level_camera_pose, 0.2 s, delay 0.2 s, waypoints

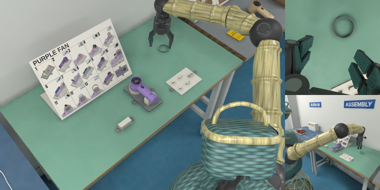R 97 1100 1181, -1 100 -1, 99 1 -14, 84. Base. Camera 1189, 0 79 61, 100 0 0
R524775545499600499599501486084 B500500500

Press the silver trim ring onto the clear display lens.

R530781557499600500595501469089
